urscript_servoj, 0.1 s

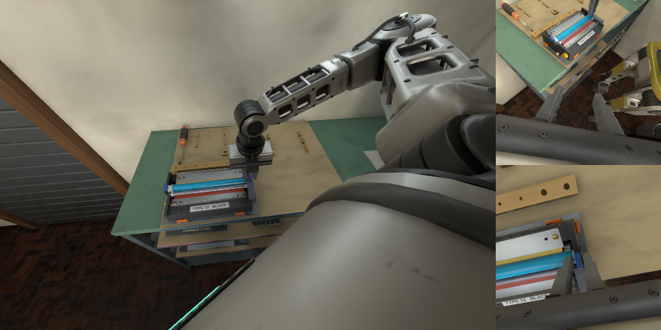R joints 97 60 -120 128 78 -69 99, 329 -231 85, 0 -1 -100, -50 -87 0, 18. L joints 118 87 -120 119 -49 66 112, 340 237 234, 0 -70 -71, -100 -1 0, 48. Torso joints 476. Base. Head -38 51. Camera 100 -46 503, 50 -38 -78, -61 -79 0
servoj([1.6971, 1.0493, -2.0945, 2.2292, 1.3534, -1.2124, 1.7264]) # right
rq_move(214) # right
servoj([2.0620, 1.5152, -2.1004, 2.0801, -0.8586, 1.1519, 1.9613]) # left
rq_move(144) # left
set_torso([0.476])
set_base([0.000, 0.000, 0.0000])
set_head([-0.6560, 0.8938])

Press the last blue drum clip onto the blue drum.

servoj([1.6965, 1.0507, -2.0930, 2.2289, 1.3562, -1.2116, 1.7235]) # right
rq_move(202) # right
set_base([0.000, 0.000, -0.0006])
